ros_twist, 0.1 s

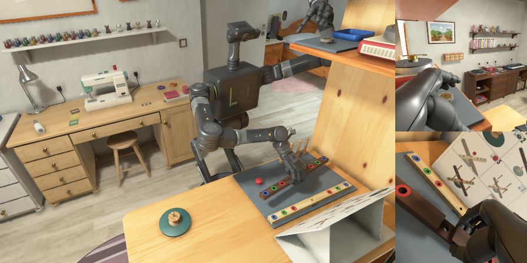R 511 -26 84, 0 0 -100, 98 17 0, 24, tips 16 26 124, 20 66 125, 3 64 125, -12 62 122, -28 61 109. L 334 115 679, 14 -74 -65, -88 21 -43, 96, tips 15 12 123, 21 -106 124, 4 -106 125, -13 -107 122, -28 -104 102. Base. Camera 968 -710 848, -75 37 -55, 48 88 -7

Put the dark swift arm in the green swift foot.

right_twist: {linear: {x: -0.004, y: -0.066, z: 0.036}, angular: {x: 0.00, y: 0.00, z: 0.00}}
right_gripper: {position: 0.009}
right_thumb: {thumb_x: 0.000, thumb_y: 0.000, thumb_z: 0.000}
right_index: {index_x: 0.000, index_y: 0.000, index_z: 0.000}
right_middle: {middle_x: 0.000, middle_y: 0.000, middle_z: 0.000}
right_ring: {ring_x: 0.000, ring_y: 0.000, ring_z: 0.000}
right_little: {little_x: 0.000, little_y: 0.000, little_z: 0.000}
left_twist: {linear: {x: 0.000, y: 0.000, z: 0.000}, angular: {x: 0.00, y: 0.00, z: 0.00}}
left_gripper: {position: 0.096}
left_thumb: {thumb_x: 0.000, thumb_y: 0.000, thumb_z: 0.000}
left_index: {index_x: 0.000, index_y: 0.000, index_z: 0.000}
left_middle: {middle_x: 0.000, middle_y: 0.000, middle_z: 0.000}
left_ring: {ring_x: 0.000, ring_y: 0.000, ring_z: 0.000}
left_little: {little_x: 0.000, little_y: 0.000, little_z: 0.000}
cmd_vel: {linear: {x: 0.000, y: 0.000}, angular: {z: 0.00}}
